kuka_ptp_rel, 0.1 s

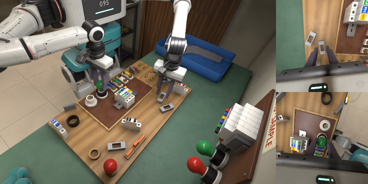R joints 91 51 -90 135 -89 90 163, 314 -172 92, 0 0 -100, -98 -19 0, 42. L joints 105 7 -119 72 -66 70 -16, 526 36 60, 0 0 -100, -95 -30 0, 38. Torso joints 321. Base. Camera 765 -440 613, -43 52 -74, 71 70 8

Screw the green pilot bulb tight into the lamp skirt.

R: PTP_REL {A1 -0.01, A2 -0.02, A3 -0.01, A4 -0.04, A5 0.00, A6 0.01, A7 -0.05}
R: GRIP(52.0)
L: PTP_REL {A1 -0.03, A2 -0.02, A3 0.00, A4 -0.06, A5 0.00, A6 0.01, A7 -0.03}
